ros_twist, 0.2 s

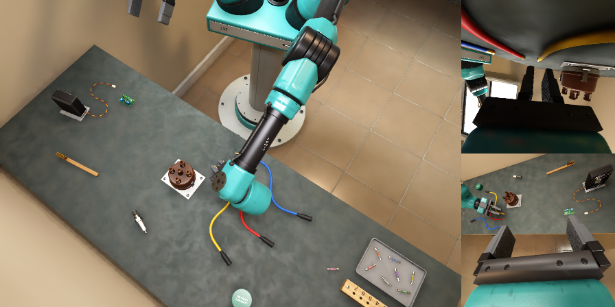R 466 -252 301, 81 -1 -59, -13 -98 -16, 94. L 732 42 41, -43 -66 -62, 83 -55 1, 17. Camera 1033 207 938, -37 -15 -92, -34 94 -2

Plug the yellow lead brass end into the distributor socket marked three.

right_twist: {linear: {x: 0.000, y: 0.000, z: 0.000}, angular: {x: 0.00, y: 0.00, z: 0.00}}
right_gripper: {position: 0.094}
left_twist: {linear: {x: 0.002, y: -0.001, z: -0.063}, angular: {x: 0.00, y: 0.00, z: 0.00}}
left_gripper: {position: 0.018}
